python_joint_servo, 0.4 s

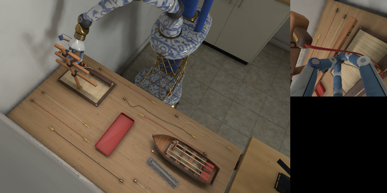R joints 21 46 -25 88 83 39 83, 648 -323 182, 69 -1 -73, -73 2 -69, 2, tips 0 -2 142, 12 2 146, -12 3 145. Torso joints 589. Base. Camera 1043 386 1152, -42 -22 -88, -55 83 6
arm.servo_j([0.358, 0.801, -0.445, 1.534, 1.457, 0.683, 1.450])
arm.gripper.move(0.002)
arm.move_thumb(0.000, -0.002, 0.142)
arm.move_index(0.012, 0.002, 0.146)
arm.move_middle(-0.012, 0.003, 0.145)
torso.move(0.589)
base.move(0.000, 0.000, 0.000)

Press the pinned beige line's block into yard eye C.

arm.servo_j([0.355, 0.803, -0.450, 1.530, 1.443, 0.686, 1.465])
arm.gripper.move(0.007)
arm.move_thumb(0.000, -0.004, 0.142)
arm.move_index(0.014, 0.004, 0.145)
arm.move_middle(-0.014, 0.005, 0.145)
